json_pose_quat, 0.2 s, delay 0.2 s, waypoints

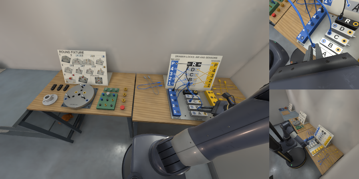R 320 -256 120, 42 51 -75, 76 -65 -3, 12. Base. Camera 16 157 663, 63 4 -78, 6 -100 0
{"arm": {"position": [0.320, -0.256, 0.120], "rotation": [0.158, -0.852, -0.386, -0.316], "gripper": 0.012}, "base": [0.000, 0.000, 0.000]}

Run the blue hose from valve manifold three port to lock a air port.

{"arm": {"position": [0.320, -0.259, 0.092], "rotation": [0.153, -0.852, -0.386, -0.319], "gripper": 0.000}, "base": [0.000, 0.000, 0.001]}
